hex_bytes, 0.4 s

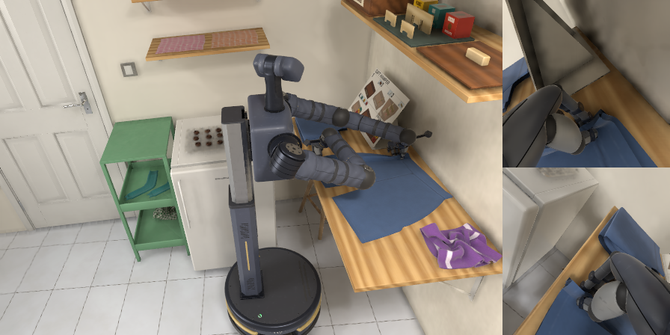R 248 1086 1525, 0 100 2, -24 -2 97, 0, tips 14 35 124, 22 48 125, 4 48 126, -12 47 122, -27 88 109. L 657 1085 1507, 16 98 7, 8 6 -99, 2, tips 16 -34 124, 22 -50 126, 6 -51 126, -13 -49 122, -28 -88 109. Base. Camera 1103, -4 59 81, 100 7 0

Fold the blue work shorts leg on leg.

7F975A4D379280B817FFF8038087F48008008008008008008008008008008008008548466848208547E7FFF800800800800800800800800800800800800800800800800800800
